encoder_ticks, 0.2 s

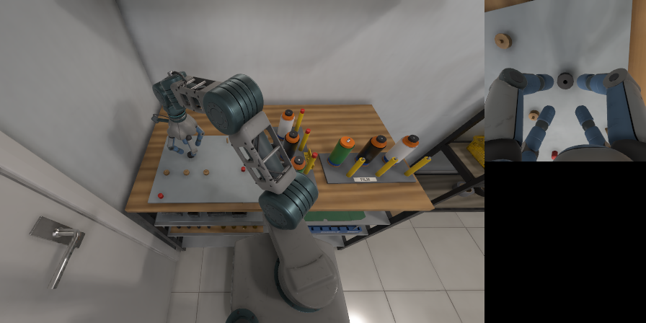R joints -20 -30 35 81 0 64 103, 507 401 74, 0 -1 -100, 59 -80 0, 53, tips 0 -36 157, 36 0 157, 0 36 158, -36 0 157. Torso joints 545. Base. Head 2 55. Camera 12 166 686, 57 2 -82, 3 -100 0
1820,1709,2447,2972,2049,2778,3224,53,0,-36,157,36,0,157,0,36,158,-36,0,157,545,0,0,2048,2070,2674

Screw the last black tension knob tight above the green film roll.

1819,1707,2449,2972,2050,2769,3220,53,0,-36,157,37,0,157,0,36,158,-37,0,157,545,0,0,2048,2069,2674
